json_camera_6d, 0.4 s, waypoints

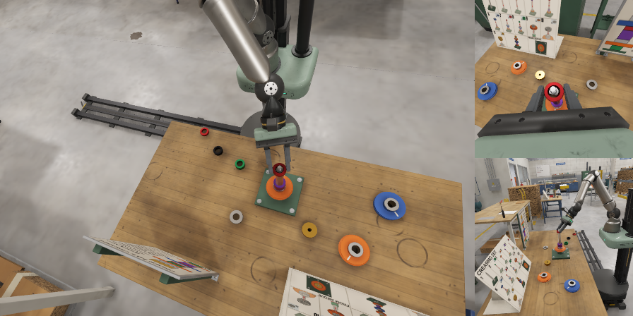R 121 28 666, 17 94 30, -98 14 13, 39. Base. Camera 1632, -16 -43 -89
{"arm": {"position": [0.121, 0.028, 0.666], "rotation": [-0.084, 0.320, -0.944, -0.982, 0.136, 0.133], "gripper": 0.039}, "base": [0.000, 0.000, 0.000]}

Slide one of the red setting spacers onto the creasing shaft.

{"arm": {"position": [0.132, 0.056, 0.724], "rotation": [-0.084, 0.320, -0.944, -0.982, 0.136, 0.134], "gripper": 0.029}, "base": [0.000, 0.000, 0.000]}
